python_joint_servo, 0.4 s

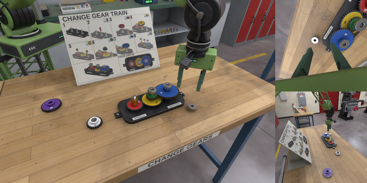R joints 3 52 82 0 45 80, 992 -54 941, 0 0 -100, -99 -11 0, 54. Torso joints 707. Base. Camera 1048 -540 1279, -37 70 -61, 89 45 -2
arm.servo_j([0.058, 0.912, 1.438, 0.000, 0.792, 1.404])
arm.gripper.move(0.054)
torso.move(0.707)
base.move(0.000, 0.000, 0.000)

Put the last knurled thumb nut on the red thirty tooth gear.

arm.servo_j([0.059, 0.945, 1.393, 0.000, 0.804, 1.109])
